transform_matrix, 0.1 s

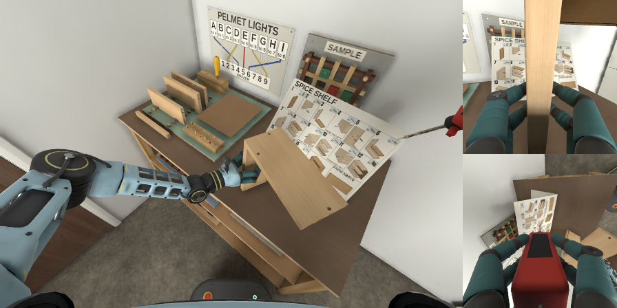R 348 -403 485, 47 0 -88, -68 64 -36, 30, tips 19 -22 130, 19 24 130, -19 26 130, -19 -25 130. L 491 -89 151, 44 -90 -1, -90 -44 3, 10, tips 19 14 129, 19 -12 130, -19 -14 130, -19 13 130. Base. Head 0 52. Camera 128 -2 665, 62 0 -79, 0 -100 0
right matrix: -0.568 -0.676 0.470 0.348 -0.766 0.643 -0.001 -0.403 -0.302 -0.360 -0.883 0.485; gripper: 0.030; thumb: 0.019 -0.022 0.130; index: 0.019 0.024 0.130; middle: -0.019 0.026 0.130; ring: -0.019 -0.025 0.130
left matrix: 0.033 -0.896 0.443 0.491 0.006 -0.443 -0.897 -0.089 0.999 0.033 -0.009 0.151; gripper: 0.010; thumb: 0.019 0.014 0.129; index: 0.019 -0.012 0.130; middle: -0.019 -0.014 0.130; ring: -0.019 0.013 0.130
base: 0.000 0.000 0.000
head: 0.000 0.906

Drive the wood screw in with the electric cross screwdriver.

right matrix: -0.489 -0.714 0.501 0.350 -0.801 0.595 0.065 -0.394 -0.345 -0.369 -0.863 0.497; gripper: 0.015; thumb: 0.018 0.013 0.112; index: 0.023 -0.028 0.090; middle: -0.016 -0.028 0.083; ring: -0.017 0.028 0.081
left matrix: 0.048 -0.895 0.443 0.491 0.010 -0.443 -0.896 -0.089 0.999 0.048 -0.012 0.149; gripper: 0.000; thumb: 0.019 -0.021 0.107; index: 0.019 0.036 0.078; middle: -0.019 0.035 0.080; ring: -0.019 -0.034 0.083
head: -0.002 0.907
